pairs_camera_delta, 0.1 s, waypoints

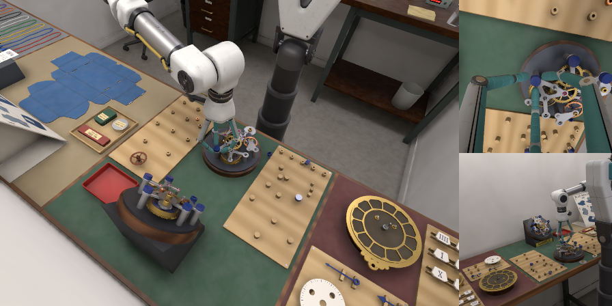R -39 -17 777, -8 60 79, 79 -45 42, 25, tips 0 -19 199, 16 10 200, -17 9 200. Camera 1547, 8 -61 -79

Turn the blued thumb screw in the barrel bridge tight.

position x=+0 y=+0 z=-1 rotation rx=+2.8 ry=-21.9 rz=-28.7 grip=+1 thumb thumb_x=+0 thumb_y=+1 thumb_z=+0 index index_x=+0 index_y=+0 index_z=+0 middle middle_x=+1 middle_y=+0 middle_z=+0
